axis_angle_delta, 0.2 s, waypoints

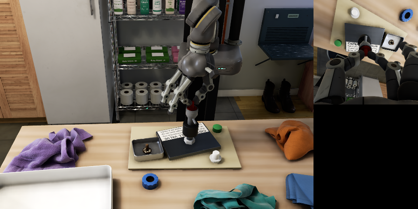R 567 -36 207, 3 -4 -100, 49 -87 5, 5, tips 0 -14 174, 30 94 176, 0 13 177, -30 94 176. Camera 1445 -56 749, -83 -10 -54, -12 99 1

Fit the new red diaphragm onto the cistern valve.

position: 0.0 0.0 -1.3; rotation: 0.14 0.98 0.11 0.2; gripper: 0.0; thumb: 0.0 2.6 -1.3; index: 0.0 0.0 0.0; middle: 0.0 -4.0 -2.4; ring: 0.0 0.0 0.0
